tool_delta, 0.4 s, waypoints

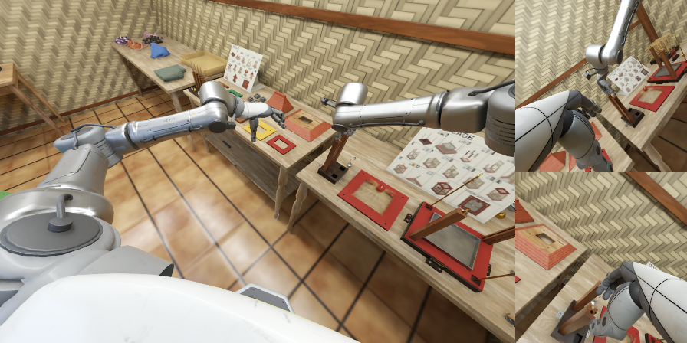R 362 470 602, 0 100 -1, 74 0 67, 44, tips 14 21 134, 25 81 135, 7 80 136, -11 81 132. L 39 402 526, 32 94 12, -87 34 -35, 104, tips 9 10 133, 25 -112 135, 6 -113 135, -11 -113 131. Base. Camera 733, 0 77 64, 100 0 0

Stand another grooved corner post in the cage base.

R500498544499501500501t500499500i500500500m500500500r500500500 L500500500t500500500i500500500m500500500 B500500500
